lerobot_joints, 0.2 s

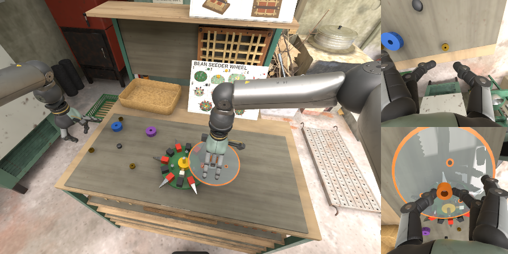R joints 95 23 -111 99 -70 2 0, 502 -95 131, -1 0 -100, -97 24 1, 25, tips 0 -22 145, 23 78 145, 0 20 147, -23 87 141. L joints 93 46 -114 54 -73 14 74, 615 495 140, 1 1 -100, -90 44 0, 35, tips 0 27 145, 23 -103 129, 0 -25 147, -23 -99 133. Torso joints 836. Base. Head 0 48. Camera 136 1 730, 67 0 -75, 0 -100 0
{"right_j1.pos": 95.0, "right_j2.pos": 22.8, "right_j3.pos": -111.2, "right_j4.pos": 99.4, "right_j5.pos": -70.3, "right_j6.pos": 1.9, "right_j7.pos": -0.1, "right_grip.pos": 20, "right_thumb_x.pos": 0.0, "right_thumb_y.pos": -21.9, "right_thumb_z.pos": 144.8, "right_index_x.pos": 23.0, "right_index_y.pos": 77.7, "right_index_z.pos": 144.9, "right_middle_x.pos": 0.0, "right_middle_y.pos": 20.4, "right_middle_z.pos": 146.6, "right_ring_x.pos": -23.0, "right_ring_y.pos": 87.0, "right_ring_z.pos": 141.4, "left_j1.pos": 93.0, "left_j2.pos": 46.2, "left_j3.pos": -114.0, "left_j4.pos": 53.8, "left_j5.pos": -72.8, "left_j6.pos": 13.7, "left_j7.pos": 73.6, "left_grip.pos": 28, "left_thumb_x.pos": 0.0, "left_thumb_y.pos": 27.3, "left_thumb_z.pos": 145.0, "left_index_x.pos": 23.0, "left_index_y.pos": -102.6, "left_index_z.pos": 129.2, "left_middle_x.pos": 0.0, "left_middle_y.pos": -25.2, "left_middle_z.pos": 146.6, "left_ring_x.pos": -23.0, "left_ring_y.pos": -98.8, "left_ring_z.pos": 132.5, "t1.pos": 835.7, "forward.pos": 0.0, "left.pos": 0.0, "turn_left.pos": 0.0, "pan.pos": 0.1, "tilt.pos": 48.0}

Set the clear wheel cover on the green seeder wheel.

{"right_j1.pos": 95.2, "right_j2.pos": 13.7, "right_j3.pos": -110.1, "right_j4.pos": 92.3, "right_j5.pos": -70.9, "right_j6.pos": 4.4, "right_j7.pos": 6.4, "right_grip.pos": 8, "right_thumb_x.pos": 0.0, "right_thumb_y.pos": -11.8, "right_thumb_z.pos": 141.6, "right_index_x.pos": 23.0, "right_index_y.pos": 78.4, "right_index_z.pos": 145.1, "right_middle_x.pos": 0.0, "right_middle_y.pos": 5.4, "right_middle_z.pos": 141.6, "right_ring_x.pos": -23.0, "right_ring_y.pos": 88.5, "right_ring_z.pos": 140.1, "left_j1.pos": 92.9, "left_j2.pos": 46.2, "left_j3.pos": -114.0, "left_j4.pos": 53.8, "left_j5.pos": -72.7, "left_j6.pos": 13.7, "left_j7.pos": 73.7, "left_grip.pos": 28, "left_thumb_x.pos": 0.0, "left_thumb_y.pos": 27.4, "left_thumb_z.pos": 144.9, "left_index_x.pos": 23.0, "left_index_y.pos": -102.6, "left_index_z.pos": 129.3, "left_middle_x.pos": 0.0, "left_middle_y.pos": -25.5, "left_middle_z.pos": 146.7, "left_ring_x.pos": -23.0, "left_ring_y.pos": -102.4, "left_ring_z.pos": 129.0, "t1.pos": 837.9, "forward.pos": 0.0, "left.pos": 0.1, "turn_left.pos": 0.0, "pan.pos": 0.1, "tilt.pos": 48.0}
